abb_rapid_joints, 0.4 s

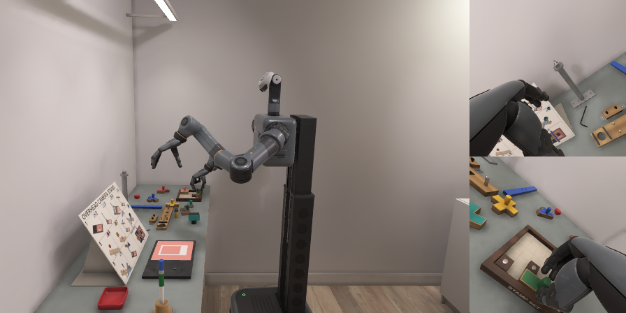R joints -27 45 -7 120 20 -48 29, 424 -378 54, 2 0 -100, 100 -5 2, 24, tips 17 26 124, 25 67 125, 6 66 124, -13 42 59. L joints 44 50 -34 120 41 -93 56, 587 152 335, 0 0 -100, -100 0 0, 96, tips 17 13 122, 29 -106 123, 6 -107 125, -18 -107 121. Torso joints 744. Base. Camera 488 1769 716, -13 -97 -20, -99 13 3
T_ROB_R: MoveAbsJ [-26.8,45.1,-7.1,120.3,20.1,-47.9,28.8], vmax, fine, tool0;
T_ROB_R: g_MoveTo 23.7;
T_ROB_R: Set_thumb [16.8,26.1,123.6];
T_ROB_R: Set_index [25.3,66.6,124.5];
T_ROB_R: Set_middle [5.6,66.0,124.4];
T_ROB_R: Set_ring [-13.4,41.6,58.8];
T_ROB_L: MoveAbsJ [43.5,50.1,-34.0,120.3,40.7,-93.4,56.2], vmax, fine, tool0;
T_ROB_L: g_MoveTo 96.0;
T_ROB_L: Set_thumb [16.8,12.6,122.0];
T_ROB_L: Set_index [29.1,-106.0,123.5];
T_ROB_L: Set_middle [5.6,-106.9,124.6];
T_ROB_L: Set_ring [-18.0,-107.0,121.0];
Set_torso [743.7];
Set_base [0.0,0.0,0.0];

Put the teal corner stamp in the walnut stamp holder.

T_ROB_R: MoveAbsJ [-25.2,43.3,-7.1,126.1,16.2,-57.0,34.7], vmax, fine, tool0;
T_ROB_R: g_MoveTo 35.6;
T_ROB_R: Set_thumb [16.8,20.2,123.6];
T_ROB_R: Set_index [25.9,73.4,124.5];
T_ROB_R: Set_middle [5.6,73.1,124.4];
T_ROB_R: Set_ring [-13.3,40.4,65.9];
T_ROB_L: MoveAbsJ [43.5,50.2,-33.9,120.2,40.7,-93.3,56.1], vmax, fine, tool0;
